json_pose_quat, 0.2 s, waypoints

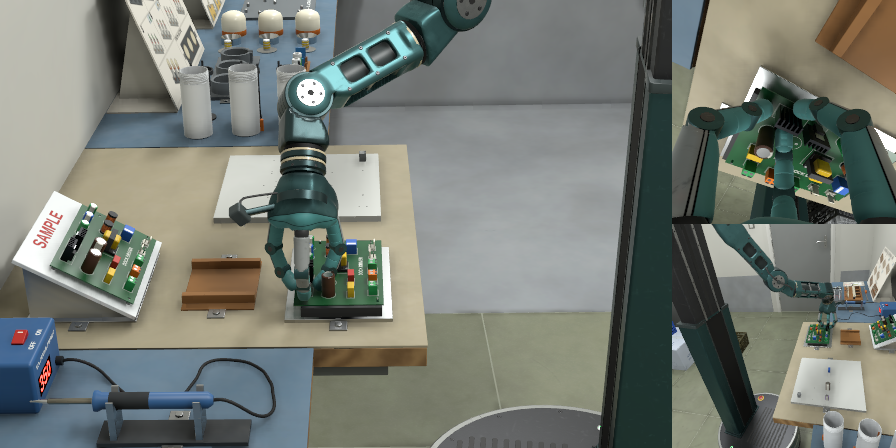R 385 358 28, 1 2 -100, 12 -99 -2, 23, tips 0 -21 152, 17 10 153, -17 10 153. Base. Camera 115 1656 749, 15 -89 -43, -99 -16 -2
{"arm": {"position": [0.385, 0.358, 0.028], "rotation": [0.012, -0.998, -0.060, -0.005], "gripper": 0.023, "thumb": [0.000, -0.021, 0.152], "index": [0.017, 0.010, 0.153], "middle": [-0.017, 0.010, 0.153]}, "base": [0.000, 0.000, 0.000]}

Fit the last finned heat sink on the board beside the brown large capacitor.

{"arm": {"position": [0.384, 0.357, 0.038], "rotation": [0.007, -0.998, -0.060, -0.001], "gripper": 0.030, "thumb": [0.000, -0.023, 0.152], "index": [0.020, 0.012, 0.152], "middle": [-0.022, 0.013, 0.153]}}
